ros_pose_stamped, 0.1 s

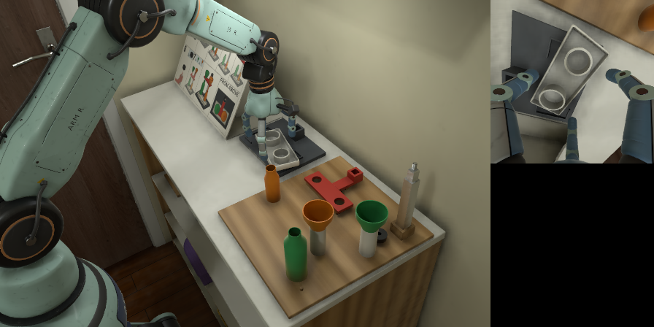R 520 154 60, 0 -4 -100, -98 18 -1, 114, tips 0 -65 146, 56 32 147, -56 33 147. Base. Camera 115 -603 714, 31 70 -65, 87 -48 -11
pose: {position: {x: 0.5196, y: 0.1535, z: 0.0601}, orientation: {x: 0.640, y: -0.768, z: 0.016, w: 0.014}}
gripper: {position: 0.1136}
thumb: {thumb_x: 0.0000, thumb_y: -0.0647, thumb_z: 0.1465}
index: {index_x: 0.0562, index_y: 0.0322, index_z: 0.1467}
middle: {middle_x: -0.0562, middle_y: 0.0325, middle_z: 0.1467}
base: {forward: 0.0000, left: 0.0000, turn_left: 0.000}

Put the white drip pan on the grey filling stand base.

pose: {position: {x: 0.5195, y: 0.1502, z: 0.0585}, orientation: {x: 0.619, y: -0.785, z: 0.010, w: 0.024}}
gripper: {position: 0.1142}
thumb: {thumb_x: 0.0000, thumb_y: -0.0647, thumb_z: 0.1463}
index: {index_x: 0.0566, index_y: 0.0323, index_z: 0.1467}
middle: {middle_x: -0.0566, middle_y: 0.0326, middle_z: 0.1466}
